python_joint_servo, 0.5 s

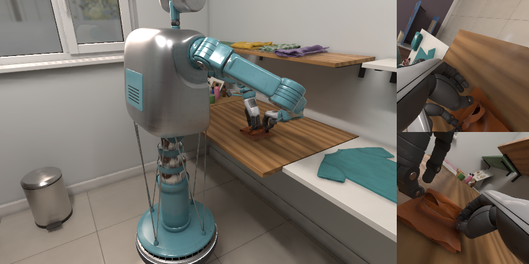R joints 53 59 -79 88 140 -37 -91, 445 -213 811, 6 36 -93, 29 89 36, 0, tips 17 42 122, 21 55 124, 5 52 123. L joints 71 -16 -92 74 64 -61 -19, 337 -212 851, 21 15 -97, 27 94 20, 20, tips 15 -29 125, 21 -64 125, 4 -64 125. Torso joints 312. Base. Camera -500 -982 1328, 51 75 -41, 82 -57 -2
right.servo_j([0.931, 1.032, -1.379, 1.532, 2.440, -0.652, -1.581])
right.gripper.move(0.000)
right.move_thumb(0.017, 0.042, 0.122)
right.move_index(0.021, 0.055, 0.124)
right.move_middle(0.005, 0.052, 0.123)
left.servo_j([1.236, -0.273, -1.608, 1.295, 1.113, -1.070, -0.330])
left.gripper.move(0.020)
left.move_thumb(0.015, -0.029, 0.125)
left.move_index(0.021, -0.064, 0.125)
left.move_middle(0.004, -0.064, 0.125)
torso.move(0.312)
base.move(0.000, 0.000, 0.000)

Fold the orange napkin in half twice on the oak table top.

right.move_thumb(0.020, 0.073, 0.105)
right.move_index(0.020, 0.033, 0.114)
right.move_middle(0.005, 0.044, 0.119)
left.servo_j([1.233, -0.259, -1.607, 1.337, 1.081, -1.058, -0.290])
left.move_thumb(0.015, -0.029, 0.124)
left.move_index(0.021, -0.065, 0.125)
left.move_middle(0.005, -0.064, 0.125)
